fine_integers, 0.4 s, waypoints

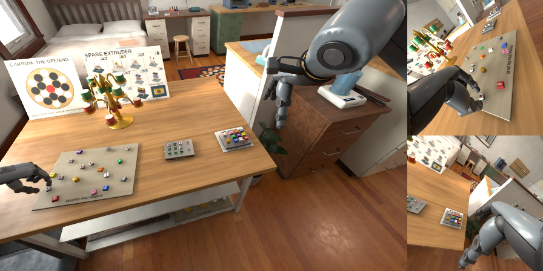R 494 -154 1142, 0 0 -100, 100 0 0, 96, tips 17 -13 122, 29 106 123, 6 107 125, -18 107 121. L 379 612 841, 2 -4 -100, -84 54 -4, 9, tips 16 -28 124, 25 -64 125, 6 -44 75, -13 -40 67. Camera 131 6 1404, 69 5 -72, 7 -100 0
49359,-15403,114165,-22205,-22209,8,9600,1684,-1268,12194,2906,10595,12350,560,10699,12462,-1797,10678,12109,37926,61206,84139,15006,-27589,744,929,1627,-2829,12356,2507,-6437,12505,560,-4378,7453,-1310,-4019,6653

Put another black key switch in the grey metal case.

49338,-15407,114173,-22203,-22212,6,9600,1682,-1267,12194,2905,10594,12350,560,10697,12462,-1797,10676,12109,38445,60805,82881,14889,-27656,708,967,1635,-2789,12354,2498,-6456,12495,560,-4383,7400,-1312,-4018,6663
